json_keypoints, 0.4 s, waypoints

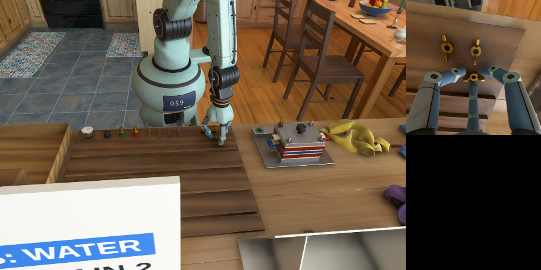R 335 52 23, 0 0 -100, 62 78 0, 33, tips 0 -25 147, 21 12 146, -22 13 146. Base. Camera 1040 -329 681, -70 32 -63, 38 92 5
{"arm": {"points": [335.8, 51.8, 143.0, 318.7, 31.0, 23.1, 351.8, 72.9, 23.0], "thumb": [0.0, -24.7, 146.6], "index": [21.2, 11.9, 146.3], "middle": [-21.6, 12.5, 146.5]}, "base": [0.0, 0.0, 0.000]}

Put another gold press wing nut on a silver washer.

{"arm": {"points": [335.9, 51.8, 143.2, 322.0, 34.7, 23.2, 349.4, 69.3, 23.2], "thumb": [0.0, -19.7, 146.6], "index": [17.2, 9.9, 146.3], "middle": [-17.5, 10.4, 146.5]}}
